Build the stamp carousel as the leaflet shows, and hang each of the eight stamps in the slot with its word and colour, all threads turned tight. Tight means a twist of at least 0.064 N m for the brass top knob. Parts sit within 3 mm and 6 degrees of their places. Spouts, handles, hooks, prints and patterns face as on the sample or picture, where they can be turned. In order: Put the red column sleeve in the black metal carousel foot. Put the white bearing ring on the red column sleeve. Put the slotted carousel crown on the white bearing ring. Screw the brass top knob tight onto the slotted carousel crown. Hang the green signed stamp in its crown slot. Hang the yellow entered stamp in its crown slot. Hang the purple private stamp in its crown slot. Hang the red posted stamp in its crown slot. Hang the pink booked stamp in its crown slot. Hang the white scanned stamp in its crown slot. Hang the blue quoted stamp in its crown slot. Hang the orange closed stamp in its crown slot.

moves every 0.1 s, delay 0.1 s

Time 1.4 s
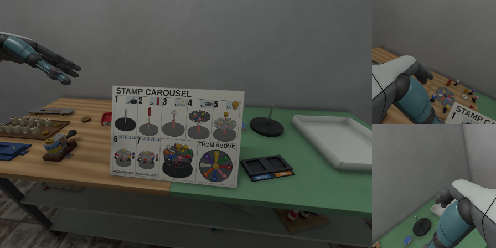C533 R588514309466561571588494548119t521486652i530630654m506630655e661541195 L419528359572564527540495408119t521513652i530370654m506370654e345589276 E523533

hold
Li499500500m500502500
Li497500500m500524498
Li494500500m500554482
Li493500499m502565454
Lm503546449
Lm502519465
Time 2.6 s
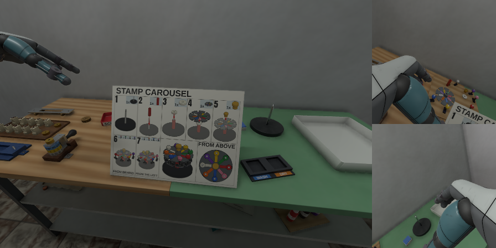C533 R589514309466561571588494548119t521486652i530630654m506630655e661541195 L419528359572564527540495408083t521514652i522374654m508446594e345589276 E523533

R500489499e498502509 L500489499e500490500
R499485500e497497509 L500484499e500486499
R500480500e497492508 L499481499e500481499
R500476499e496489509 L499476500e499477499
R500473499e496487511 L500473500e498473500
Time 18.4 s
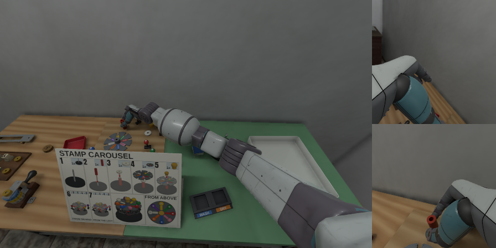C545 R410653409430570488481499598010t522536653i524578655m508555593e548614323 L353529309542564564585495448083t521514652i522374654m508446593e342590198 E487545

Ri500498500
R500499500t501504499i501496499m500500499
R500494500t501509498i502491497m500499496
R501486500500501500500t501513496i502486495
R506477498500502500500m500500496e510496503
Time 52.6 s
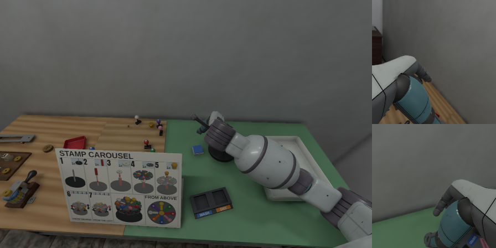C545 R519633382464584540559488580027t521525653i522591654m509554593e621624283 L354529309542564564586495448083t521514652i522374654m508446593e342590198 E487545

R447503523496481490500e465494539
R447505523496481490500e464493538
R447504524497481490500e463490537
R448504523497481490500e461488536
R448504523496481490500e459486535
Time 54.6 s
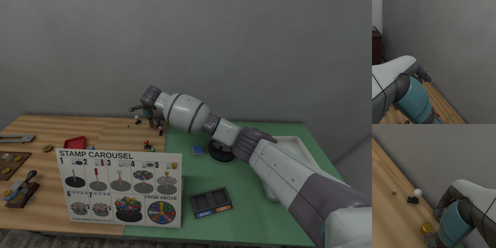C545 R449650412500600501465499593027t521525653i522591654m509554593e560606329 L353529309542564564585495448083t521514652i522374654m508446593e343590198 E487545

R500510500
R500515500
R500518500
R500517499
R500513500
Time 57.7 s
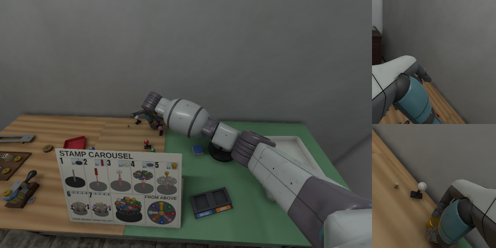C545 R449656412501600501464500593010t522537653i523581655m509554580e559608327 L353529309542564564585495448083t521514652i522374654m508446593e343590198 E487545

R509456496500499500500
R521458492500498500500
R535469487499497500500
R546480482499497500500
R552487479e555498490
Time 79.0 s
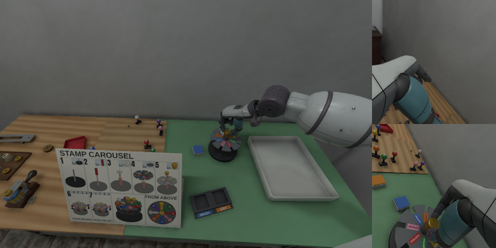C545 R550630370499600500434499575010t520536653i523578655m509555579e659567282 L353529309543564564585495448083t521514652i522374654m508446593e343590198 E487545

hold
hold
hold
R501500500500507500500
R501500500500514500500
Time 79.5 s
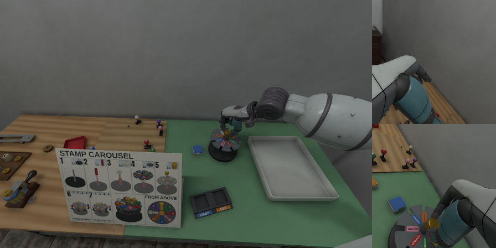C545 R550630370500600501441499581010t521536653i523578655m509555579e659568281 L353529309542564564585495448083t521514652i522374654m508446593e343590198 E487545

R500501500500522500500t504522494
R501501499500528499500
R501501499500532499500e489517511
R501501499500531499500
R501501499500526500500
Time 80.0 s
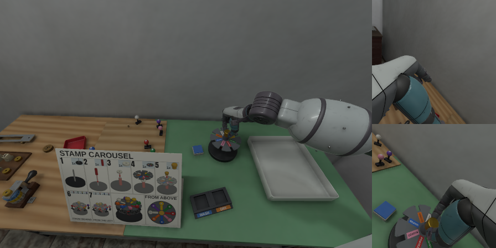C545 R550630370500600501478499598010t521536653i523579655m509555579e656573284 L353529309542564564585495448083t521514652i522374654m508446593e343590198 E487545

R500501499500519500500
R500501499500510499500
hold
hold
R500501499499507500500
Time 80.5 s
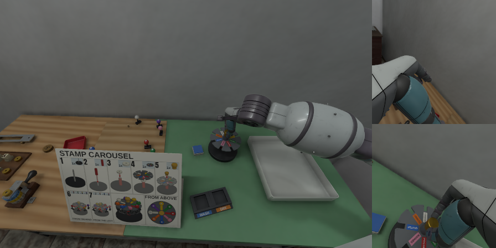C545 R550630370500600501507499600011t522536653i523578655m509555579e651580288 L353529309542564564585495448083t521514652i522374654m508446593e343590198 E487545

R501501499500515500500
R500501499500518500500
R500501499499517499500
R500501499499511499500
hold
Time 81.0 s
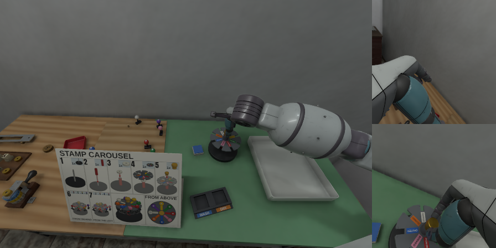C545 R550630370499600501530499596010t521536653i523578655m509555579e646586291 L353529309542564564585495448083t521514652i522374654m508446593e343590198 E487545

hold
Rt503517495i503482494
Rt501506499i501494499
Rt500499500i499500500
Ri499500500
Rt500499500i500500499
Rt500499500i500500499
Rt500497500i500502500
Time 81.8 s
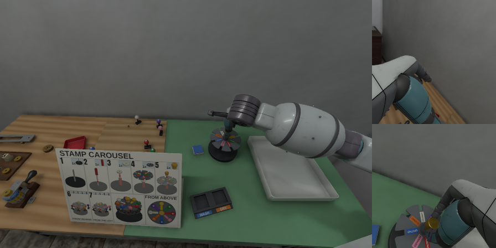C545 R550630370500600500533500594014t521534653i523581655m509555579e645587292 L353529309542564564585495448083t521514652i522374654m508446593e343590198 E487545

Rt500493500i499507500m500499504
Rt500495500m500499508
Rt500499500i499504500m500498509
Ri500500499m500500508
Ri500499500m500501506
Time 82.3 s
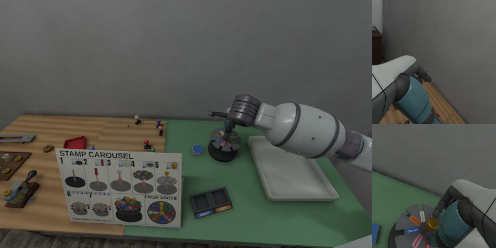C545 R550630370500600500533500594021t521529653i522588655m509553587e645587292 L353529309542564564585495448083t521514652i522374654m508446593e343590198 E487545

R500500500500499500500i500499500m500500503
R500499501500492500500m500500502
R500499501500484500500
R501500501500474500500e522475485
R501500500500466500500
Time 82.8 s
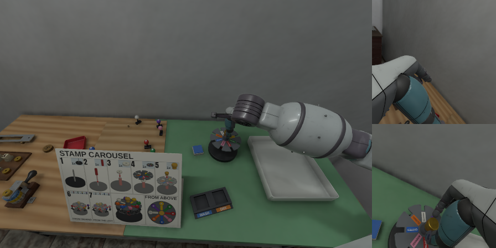C545 R550630370501600500518500598020t521530653i522587655m509554592e647584291 L353529309543564564585495448083t521514652i522374654m508446593e343590198 E487545

R501499500500463501500
R500500500500462502500
R500501500499461501500
R501500500499461501500
R500500501500463502500e507480497
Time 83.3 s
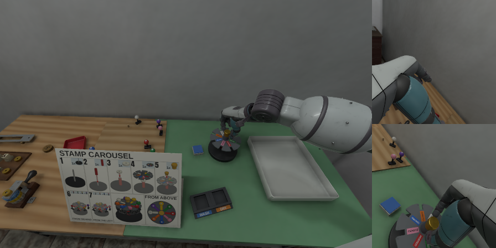C545 R550630370502600500452501588020t521530653i522587655m509554592e657571283 L353529309542564564585495448083t521514652i522374654m508446593e343590198 E487545

R501500501500465502500
R501499501500465501500
R500499501499465501500
R499499501499469501500
R499500501499475501500
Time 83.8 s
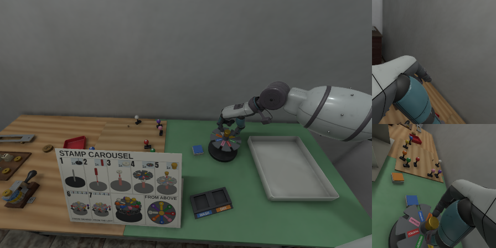C545 R550630370500600501410500543020t521530653i522587655m509554592e658566284 L354529309542564564585495448083t521514652i522374654m508446593e343590198 E487545

R500500501499484500500
R500500500499493500500
hold
R500500500500500500500
R500500500
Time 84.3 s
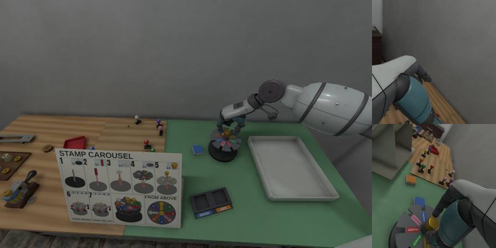C545 R550630370500600500403500524020t521530653i522587655m509554592e656569287 L354529309542564564585495448083t521514652i522374654m508446593e343590198 E487545

Rt500504500i500496500
Ri501495500
Rt501504500i501495500
Rt500504500i500495500
Rt500504500i500495500
Rt500499500i500499500
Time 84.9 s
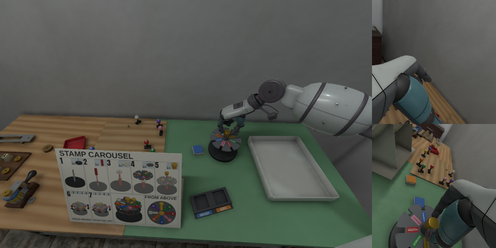C545 R550630370500600500403500524013t521535653i523582655m509554592e655569287 L354529309542564564585495448083t521514652i522374654m508446593e343590198 E487545

Rt501508498i502490497m500500499
Rt502517495i503482494m500500496
Rt502523493i503477492
Rt502522493i503478493m500500496
Rt502522493i504478493m500500496
Rm500500496
R501500500500504500500m500500496
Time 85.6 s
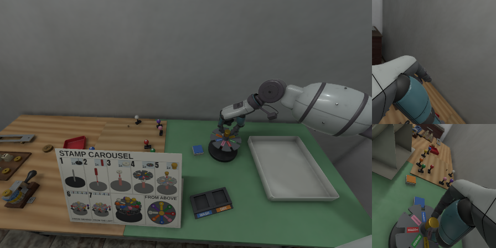C545 R550630370500600500403500524010t521537653i523580655m509554587e656569287 L354529309542564564585495448083t521514652i522374654m508446593e343590198 E487545

R501500500500510500500
R501500499500519500500i503477492m500500496
R501500499500526500500
R501500500500531500500
R501500500501532500500t506521494m500501498e506492492
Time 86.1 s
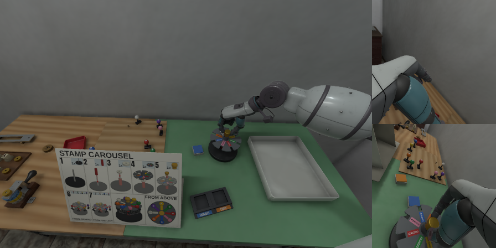C545 R550630370500600500412500547009t519537652i524580655m509554581e658566284 L354529309543564564585495448083t521514652i522374654m508446593e343590198 E487545

R501500500501528500500
R502500500501522500500
R502500501501515499500
Rt512521494i502479493m500501500
hold
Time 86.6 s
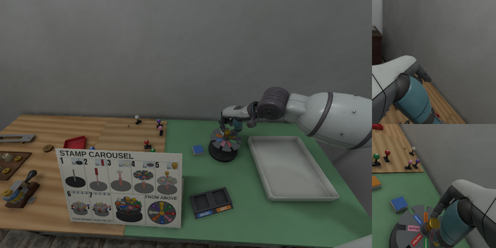C545 R550630370499600501440499580009t514537652i525578654m509555579e660565282 L354529309543564564585495448083t521514652i522374654m508446593e343590198 E487545

R503500501500501500500t515522494
hold
Rt515521494i502481494
Rt507510498i500491497
Rt499500500i499500500
Rt500499500i499500500
Ri500501500
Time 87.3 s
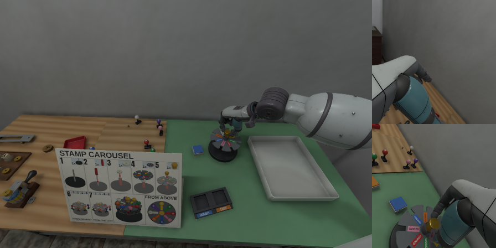C545 R550630370499600501441499580010t513537652i525579654m509556579e660565282 L354529309542564564585495448083t521514652i522374654m508446593e343590198 E487545

Rt501499500
Rt501498500i500500499
Rt501494500i499504500m500500501
Rt504493501i498508500m500499506
Rt505494501i497508500m500500507
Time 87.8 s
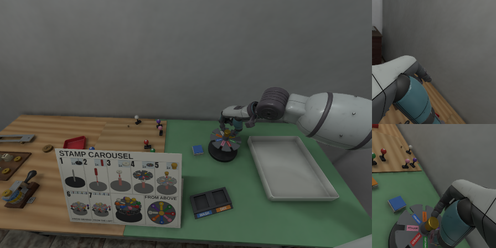C545 R550630370500600501441499581016t514533652i525583654m509556579e659565282 L354529309542564564585495448083t521514652i522374654m508446593e343590198 E487545

Rt505497501i498503500m500500507
Rm500500507
Rt502500500m499499506
Rm499500503
Rt501500500m500500502
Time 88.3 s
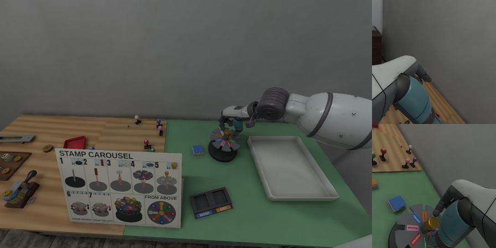C545 R550630370500600501441499581024t520528653i522589655m509555591e659565282 L354529309542564564585495448083t521514652i522374654m508446593e343590198 E487545

R499496500
R498491499500499500500
R496485499500499501500
R493481499499500502500
R484485499498502504500
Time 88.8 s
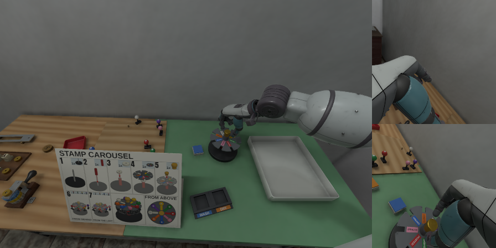C545 R549627370499600501441499581023t521528653i522589655m509555592e659565282 L354529309542564564585495448083t521514652i522374654m508446593e343590198 E487545

R473496498496503506500
R462506498495504508500
R455510498494505510500e480526520
R452512497493506511500e478527520
R451512496493506512500
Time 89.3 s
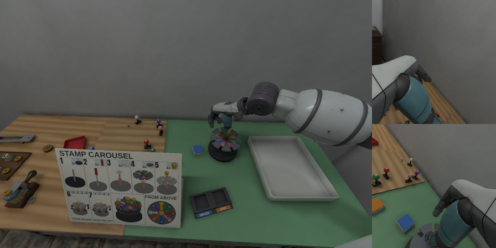C545 R533625369487599494446498584023t521528653i522589655m509555592e653573289 L354529309542564564586495448083t521514652i522374654m508446593e343590198 E487545

R451512495494505512500
R451512495494505511500
R451512496494506511500
R451512496494506512500
R452512496494506512500
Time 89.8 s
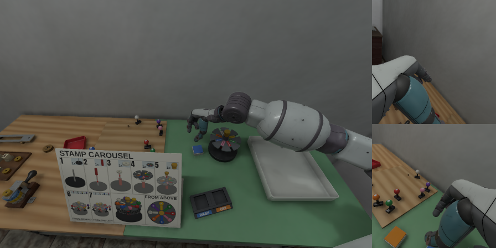C545 R506631366466593484455499589023t521528653i522589655m509555592e640589298 L353529309542564564586495448083t521514652i522374654m508446593e343590198 E487545

R452512496494505512500e470531508
R451513495493505511500e469531506
R451512495494506511500e467533503
R456514496495506511500
R463518495495505509500
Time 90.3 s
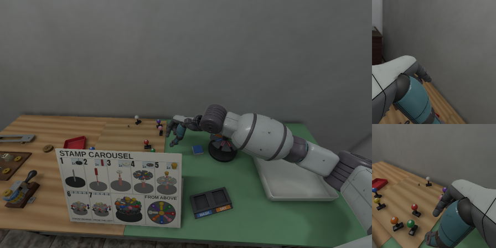C545 R480637364446581478464502593023t521528653i522589655m509555592e623606301 L353529309542564564586495448083t521514652i522374654m508446593e343590198 E487545

R475517496497503506500
R486514497499502503500
R495510499
R498505499500500501500
hold
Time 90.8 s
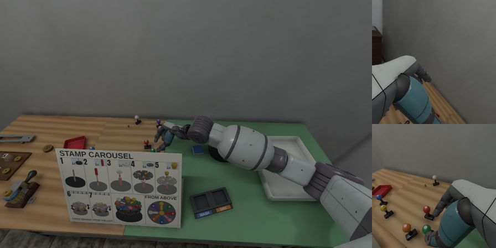C545 R467644362438575477468503595023t521528653i522589655m509555592e614617299 L353529309542564564585495448083t521514652i522374654m508446593e343590198 E487545

hold
R495507498t500502500i500498500
R489514496t500505500i500495500
R486518494
R487516495t500504500i500495500
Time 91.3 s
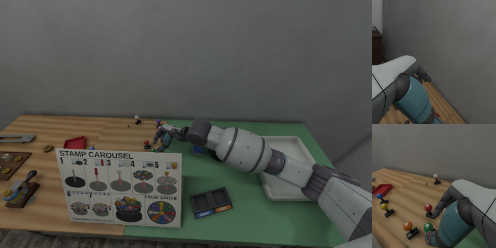C545 R465647361437574476468503595020t521530653i522587655m509555592e612619299 L353529309542564564585495448083t521514652i522374654m508446593e343590198 E487545

R492511497t500504500i500495500
R497504499t500504500i500495500
Rt500504500i501495500
Rt500504500i501495500
Rt500501500i500498500
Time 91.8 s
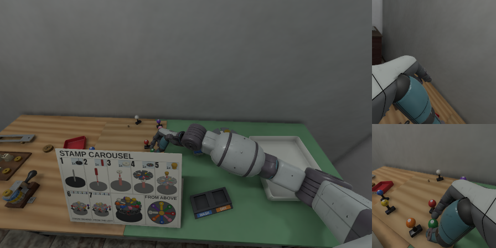C545 R461652360437574477468503595011t521536653i523580655m509555592e609622297 L353529309542564564585495448083t521514652i522374654m508446593e343590198 E487545

R500499500t501505498i501495498m500499499
R500493500t501509497i501491497m500499496
R501486501500501500500t501510497i501491497
R506478503t501510498i501491498m500500496e506491506
R513475505500502500500m500500496e511487506
